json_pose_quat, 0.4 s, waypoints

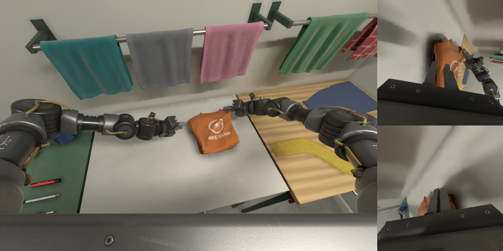R 701 -218 917, 47 65 -59, 6 -70 -72, 4. L 558 35 949, 49 -65 -58, 12 -61 79, 18. Base. Head 0 54. Camera 122 -1 1560, 58 0 -81, 0 -100 0
{"right": {"position": [0.701, -0.218, 0.917], "rotation": [0.384, -0.890, 0.069, -0.236], "gripper": 0.004}, "left": {"position": [0.558, 0.035, 0.949], "rotation": [0.412, 0.873, 0.164, 0.202], "gripper": 0.018}, "base": [0.000, 0.000, 0.000], "head": [-0.001, 0.950]}

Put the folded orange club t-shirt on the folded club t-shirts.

{"right": {"position": [0.700, -0.177, 0.917], "rotation": [0.382, -0.889, 0.079, -0.239], "gripper": 0.000}, "left": {"position": [0.544, 0.067, 0.949], "rotation": [0.414, 0.874, 0.157, 0.198]}, "base": [0.010, 0.000, -0.064], "head": [0.007, 0.945]}
